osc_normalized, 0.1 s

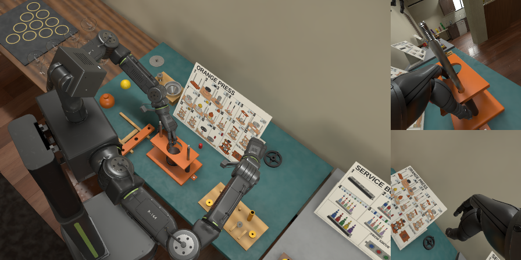R 543 -319 378, 34 24 -91, 75 52 42, 19, tips 12 18 104, 13 61 105, 5 36 62, -8 33 56, -18 33 50. L 375 14 110, -28 -18 -94, -20 97 -13, 78, tips 13 5 104, 20 -86 105, 5 -85 105, -8 -35 52, -18 -33 47. Base. Camera -42 -756 1622, 31 42 -85, 84 -54 5

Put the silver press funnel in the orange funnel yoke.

[0.000, 0.000, 0.000, 0.000, 0.000, 0.000, 0.53, 0.000, 0.000, 0.000, 0.000, 0.000, 0.000, 0.000, 0.000, 0.000, 0.000, 0.000, 0.000, 0.000, 0.000, 0.000, 0.000, 0.000, 0.063, 0.000, 0.000, 0.000, -0.85, 0.000, 0.000, 0.000, 0.000, 0.000, 0.000, 0.000, 0.000, 0.000, 0.000, 0.000, 0.000, 0.000, 0.000, 0.000, 0.000, 0.000, 0.000]
